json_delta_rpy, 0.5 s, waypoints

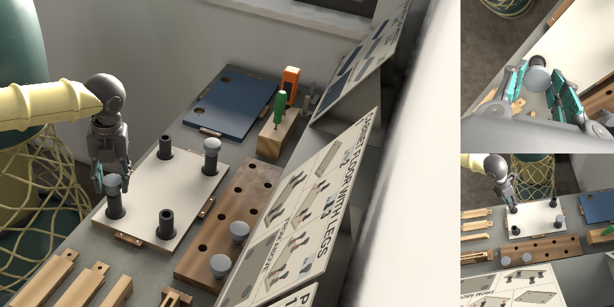R 613 -39 125, 0 0 -100, 73 68 1, 45. Camera 1275 -552 894, -43 64 -63, 79 61 9

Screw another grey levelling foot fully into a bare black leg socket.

{"arm": {"position": {"x": -0.7, "y": 0.7, "z": -1.5}, "rotation": {"roll": 0.0, "pitch": 0.1, "yaw": 11.7}, "grip": 0.52}}
